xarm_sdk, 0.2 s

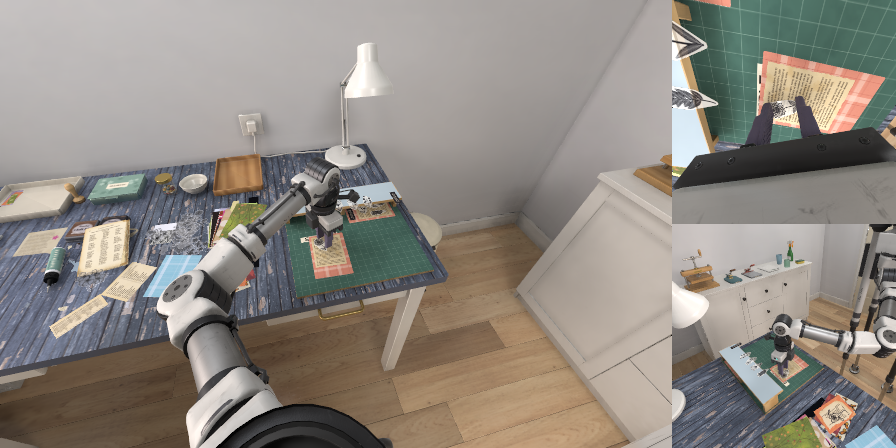R 788 -153 783, 4 0 -100, -95 -31 -4, 32. Camera 249 -24 1379, 69 -21 -70, -29 -96 0
arm.set_servo_cartesian([788.4, -153.3, 782.6, -177.9, -0.9, -72.1])
arm.set_gripper_position(246)

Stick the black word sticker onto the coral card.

arm.set_servo_cartesian([788.4, -188.4, 804.5, -169.8, -3.1, -76.9])
arm.set_gripper_position(171)
